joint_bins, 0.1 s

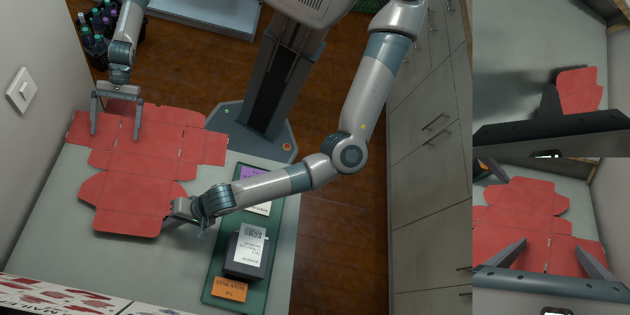R joints 3 44 -25 102 40 -34 1, 602 -314 869, 69 33 -64, 43 -90 0, 128. L joints 54 16 -73 61 63 -42 69, 769 4 871, 38 -46 -80, 35 -73 59, 0. Torso joints 892. Base. Camera 960 188 1909, -44 -10 -89, -51 85 15

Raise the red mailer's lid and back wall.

128 128 128 128 128 128 128 255 130 130 128 136 124 123 135 0 128 128 128 128
